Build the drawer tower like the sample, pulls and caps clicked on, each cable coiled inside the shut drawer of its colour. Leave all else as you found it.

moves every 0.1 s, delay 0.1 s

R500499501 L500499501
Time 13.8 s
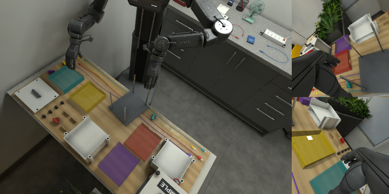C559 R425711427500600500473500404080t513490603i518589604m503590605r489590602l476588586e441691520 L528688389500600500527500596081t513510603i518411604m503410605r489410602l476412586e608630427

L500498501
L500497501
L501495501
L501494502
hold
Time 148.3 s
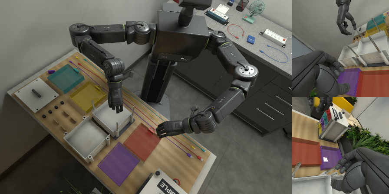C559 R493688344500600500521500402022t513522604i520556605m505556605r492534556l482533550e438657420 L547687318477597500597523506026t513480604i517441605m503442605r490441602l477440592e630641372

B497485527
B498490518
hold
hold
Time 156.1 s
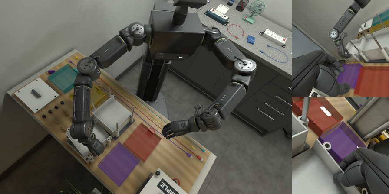C559 R469732308483598512580520444000t515535604i518545605m506544605r490541601l477542592e454672387 L551687318477597498596523513026t513480604i517441605m503442605r490441602l477440592e630640377

hold
R501497502500498501500t502533480m499488493r500499500
R501496502500497501500
R501492502501495501500
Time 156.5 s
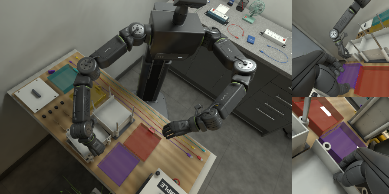C559 R469732308483598511581521445000t514535604i518545605m503543605r490541601l477542592e454672387 L551687318477597498596523513026t513480604i517441605m503442605r490441602l477440592e630640377

R502488502501493501500m502491495r500498499
R502481501501492501500
R502473502501492502500
R502463502501493502500
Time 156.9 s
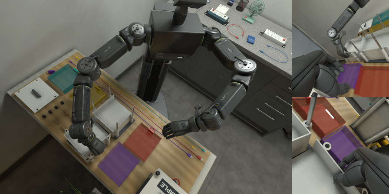C559 R469728308481598511585522452000t514535604i518545605m501542604r490540601l477542592e455671386 L551687318477597498596523513026t513480604i517441605m503442605r490441602l477440592e630640377

R502454503500495501500t502533480m503490495r500499500e499479496
R503445504500497501500e497469498
R504439505e497463499
R507438508e497461501 Le497502499
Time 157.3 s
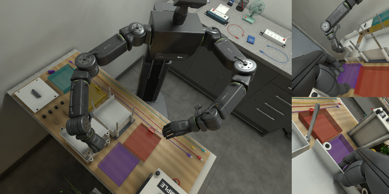C559 R470712308479597509587523457000t514535604i518545605m502543605r490541602l477542592e453664386 L551687318477597498596523513026t513480604i517441605m503442605r490441602l477440592e630640377

R510440512e497463503
R517449519501500501500m503489493r501498499e495465508
R522458525502501501500e492471515
R530469533e490474518
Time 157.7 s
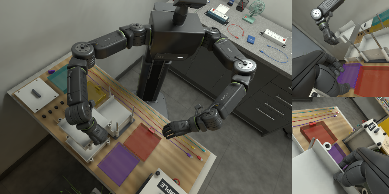C559 R474692313479597510587523457000t514535604i518545605m501542604r490540601l477542592e451651389 L551687318477597498596523513026t513480604i517441605m503442605r490441602l477440592e630640377

R536479540502501502500e489477520
R541489546502501502500e488485521
R544496548502501502500e489492519
R541500546502501501500t501533480r500499500e491498515
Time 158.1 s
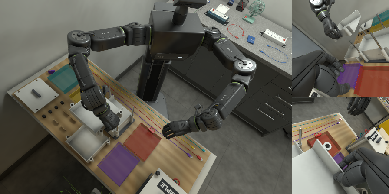C559 R487685329476596512586526456000t514535604i518545605m501542604r490540601l477542592e445642398 L551687318477597498596523513026t513480604i517441605m503442605r490441602l477440592e630640377

R537501540502501501500
R529501532
R522501524
R515501515501500500500
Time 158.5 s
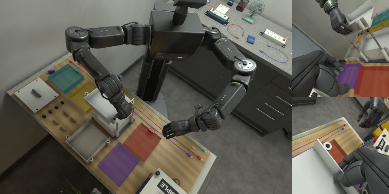C559 R497686340475596513585528456000t514535604i518545605m501542604r490540602l477542592e443642402 L551687318477597498596523513026t513480604i517441605m503442605r490441602l477440592e630640377

R509500509t500533480i498480489m503488493
hold
R502499502501500501500
hold
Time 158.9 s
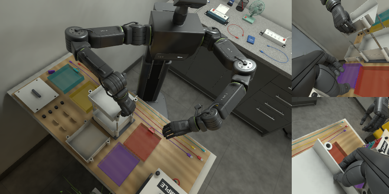C559 R500686343475596514585528456000t514534604i517545605m503543605r490540602l477542592e443642402 L551687318477597498596523513026t513480604i517441605m503442605r490441602l477440592e630640377

hold
hold
R501501502
R501503502499500500500
R501507501498500500500
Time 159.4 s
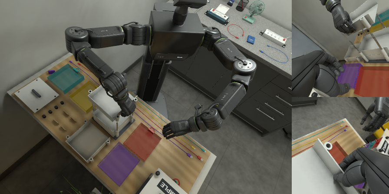C559 R500686343475596514585529456000t514534604i517545605m503543605r490540602l477542592e443643402 L551687318477597498596523513026t513480604i517441605m503442605r490441602l477440592e630640377

R500511501498500500500
R500513501498501500500
R500514502498501500500
R500513502
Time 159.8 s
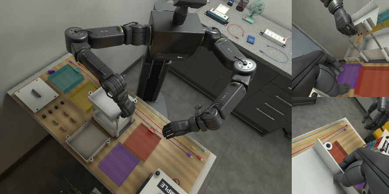C559 R500691342476596512585527455000t514534604i517545605m503543605r490540602l477542592e442645403 L551687318477597498596523513026t513480604i517441605m503442605r490441602l477440592e630640377

R501511502498500499500
R501509502
R500508502498500498500
R500505502498500497500
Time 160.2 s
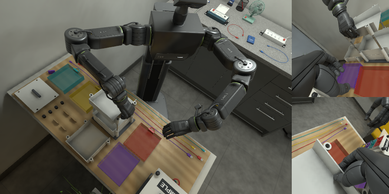C559 R500695342477597510585525454000t513534604i517545605m503543605r490540602l477542592e441646404 L551687318477597498596523513026t513480604i517441605m503442605r490441602l477440592e630640377

R500503503498500497500t500532481
R500501503498500498500
R500501502
hold
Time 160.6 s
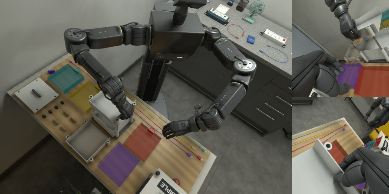C559 R499696342480598507586521454000t513535604i517545605m503543605r490540602l477542592e440648405 L551687318477597498596523513026t513480604i517441605m503442605r490441602l477440592e630640377

hold
hold
R501503502
R501508502
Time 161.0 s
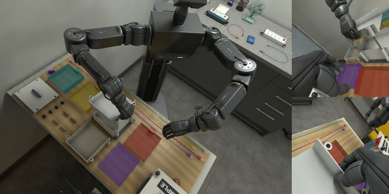C559 R499697342481598507586520454000t513534604i517545605m503543605r490540602l477542592e440648406 L551687318477597498596523513026t513480604i517441605m503442605r490441602l477440592e630640377

R501517503
R501525503e501503497
R500534503e500505498
R500538502500500500500e501506496
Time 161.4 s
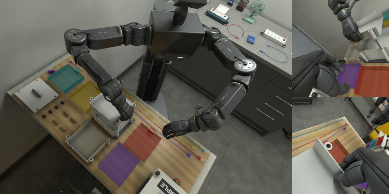C559 R499702342481598507586520454000t513534604i517545605m503543605r490540602l477542592e440649406 L551687318477597498596523513026t513480604i517441605m503442605r490441602l477440592e630640377

R500537502t499532481i499481490m501487491e502507494
R500531502
R500523502
R500515502
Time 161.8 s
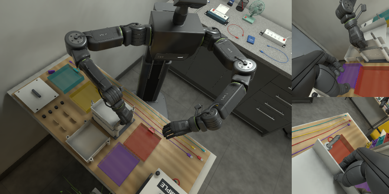C559 R499715342481598507586520454000t513535604i517545605m503543605r490540602l477542592e440651404 L551687318477597498596523513026t513480604i517441605m503442605r490441602l477440592e630640377

R500508502
hold
hold
hold
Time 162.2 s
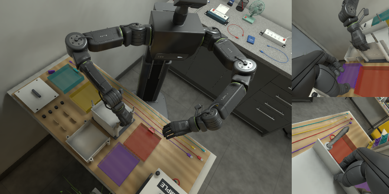C559 R499719342481598507586520454000t513535604i517545605m503543604r490540602l477542592e440652404 L551687318477597498596523513026t513480604i517441605m503442605r490441602l477440592e630640377

R500500502t499517493i500490496m501493496r500499500
Rt500499500i500499500m500499500r500499500
R500500502500500500500i500501500m500501500r500501500l500501500
Rt499499500i499501500m500502500r500502500l500502500
Rt499499500i500502500m500502500r500503500l500503500
Rt500498500i500502500m500503500r500503500l500504500
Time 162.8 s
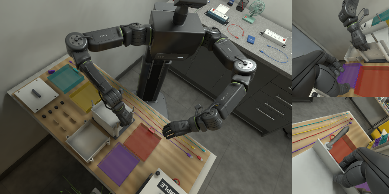C559 R499719342481598507586520454001t513532604i517547605m504545605r490541602l477542592e440652404 L551687318477597498596523513026t513480604i517441605m503442605r490441602l477440592e630640377

Rt500493500i500507500m499508500r500508500l501508500
Ri500508499m499509500l500508500
Ri500506499m500506500r500508500
Ri500501500m500502500r500506500l500506500
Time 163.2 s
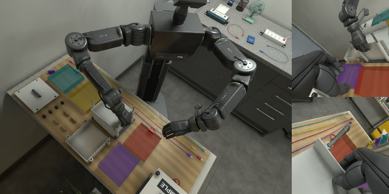C559 R499719343481598507586520454015t513526604i517555605m503553605r490549602l477551592e440652404 L551687318477597498596523513026t513480604i517441605m503442605r490441602l477440592e630640377

Ri500498500l500504500
hold
Ri500499500
hold
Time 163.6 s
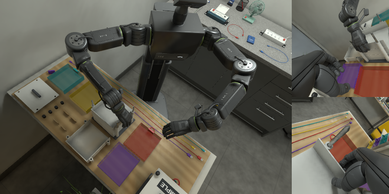C559 R499719343481598507586520454016t513525604i517554605m503554605r490554602l477556592e440652404 L551687318477597498596523513026t513480604i517441605m503442605r490441602l477440592e630640377

hold
R502496501t500495500i500505500m500504500r500505500l500505500
R502490501
R502479501
R501467501
R501453500
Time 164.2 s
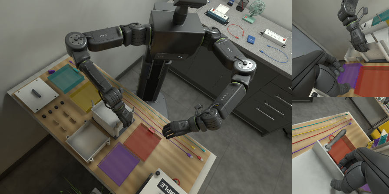C559 R499715342481598507586520454025t513521604i517559605m503558605r490559602l477560592e440651405 L551687318477597498596523513026t513480604i517441605m503442605r490441602l477440592e630640377

R499444498500501500500
R493444492e502484500
R485451483500502500500
R474465470501503500500
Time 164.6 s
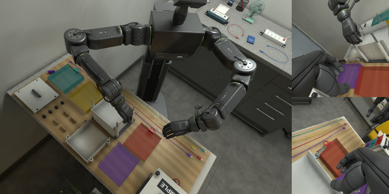C559 R498699341481598507586520453025t513521604i517559605m503558605r490559602l477560592e440648406 L551687318477597498596523513026t513480604i517441605m503442605r490441602l477440592e630640377

R465481460501504500500
R461499455501505500500
R461516456501505500500
R465533461501504501500
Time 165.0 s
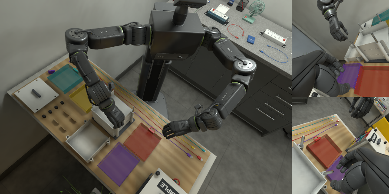C559 R487690328482598509584520450025t513521604i517559605m503558605r490559602l477560592e443645401 L551687318477597498596523513026t513480604i517441605m503442605r490441602l477440592e630640377

R470547467500503501500
R475558472500503501500e516516475
R478563476
R481559480499502501500
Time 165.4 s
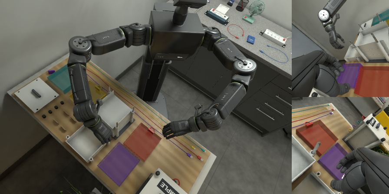C559 R475707314483598512582521446025t513521604i517559605m503558605r490559602l477560592e449651391 L551687318477597498596523513026t513480604i517441605m503442605r490441602l477440592e630640377

R485550485499502501500
R490535490
R494521495
hold
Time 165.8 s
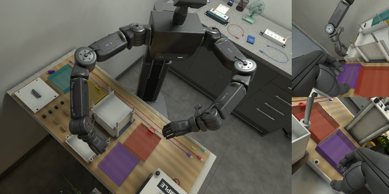C559 R470723309483598512581521444025t513521604i517559605m503558605r490559602l477560592e453656386 L551687318477597498596523513026t513480604i517441605m503442605r490441602l477440592e630640377

R500503501
hold
hold
hold
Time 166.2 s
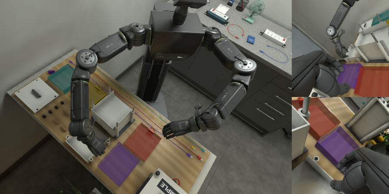C559 R469725308483598512580521444025t513521604i517559605m503558605r490559602l477560592e453658386 L551687318477597498596523513026t513480604i517441605m503442605r490441602l477440592e630640377

R501503501
R501507501
R500515501
R500523500
R500529500500500500500
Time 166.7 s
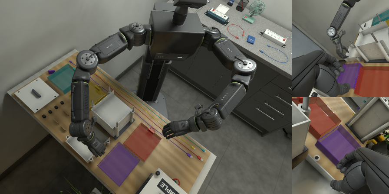C559 R469728308483598512580521444025t513521604i517559605m503558605r490559602l477560592e454659385 L551687318477597498596523513026t513480604i517441605m503442605r490441602l477440592e630640377

R501532501
R501530501e512515490
R501525501
R500516501
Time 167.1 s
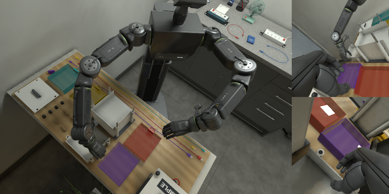C559 R469739307483598512580521444025t513521604i517559605m503558605r490559602l477560592e457665383 L551687318477597498596523513026t513480604i517441605m503442605r490441602l477440592e630640377

R501509502
R501504502
hold
hold
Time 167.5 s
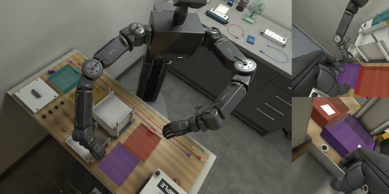C559 R469744307483598512580521444025t513521604i517559605m503558605r490559602l477560592e459667382 L551687318477597498596523513026t513480604i517441605m503442605r490441602l477440592e630640377

hold
Rt500505500i500496500m500496500r500495500l500495500
hold
Ri500496500m500496500r500495500l500495500
Rt500504500i500496500m500496500r500495500l500495500
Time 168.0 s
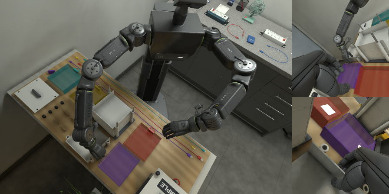C559 R469744307483598512580521444017t513525604i517555605m503554605r490555602l477556592e459667382 L551687318477597498596523513026t513480604i517441605m503442605r490441602l477440592e630640377

Rt500503500i500496500m500496500r500495500l500495500
Rt500504500i500496500m500496500r500495500l500495500
Rt500504500i500496500m500496500r500495500l500495500
Rt499504500i500496500m500496500r500495500l500495500
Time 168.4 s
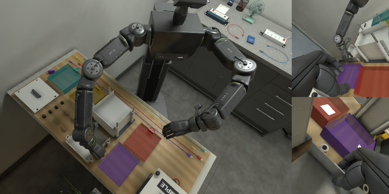C559 R469744307483598512580521444008t513529604i517551605m503550605r490549602l477549592e459667382 L551687318477597498596523513026t513480604i517441605m503442605r490441602l477440592e630640377

Rt499504500i500496500m500495500r500495500l500495500
Rt500504500i500496500m500495500r500495500l500496500
Rt500504500i500495500m500497500
Rt500501500i500495500m500501500r500499500
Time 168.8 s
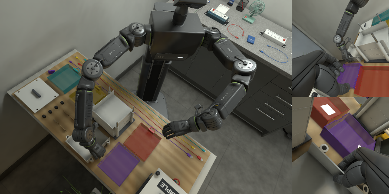C559 R469744307483598512580521444001t512532605i517546606m503545606r490544603l476544592e459667381 L551687318477597498596523513026t513480604i517441605m503442605r490441602l477440592e630640377

Rt501508497i500497498m500498498r500498499l501498500
Rt503522490i499490495m501493497r500496498
Rt505533480i499483490m501490495r501495497
Rt505534478i499482490m501490495r501494497
